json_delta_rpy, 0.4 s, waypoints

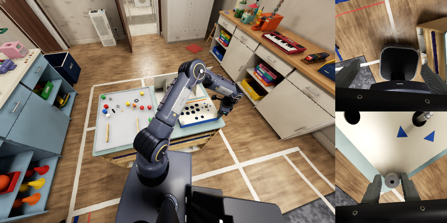R -335 -539 70, 0 0 -100, -22 -98 0, 34. L 424 131 377, 0 0 -100, 0 -100 0, 110. Base. Head -83 57. Camera -22 -72 755, 7 -55 -83, -99 -12 0

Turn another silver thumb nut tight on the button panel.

{"right": {"position": {"x": -0.2, "y": -0.5, "z": 0.6}, "rotation": {"roll": -0.1, "pitch": 0.0, "yaw": 3.9}, "grip": 0.01}, "left": {"position": {"x": 0.1, "y": -0.1, "z": -0.1}, "rotation": {"roll": -0.1, "pitch": 0.0, "yaw": 0.0}}, "base": {"forward": 0.1, "left": 0.0, "turn_left": 0.0}, "head": {"pan": 0.1, "tilt": 0.0}}
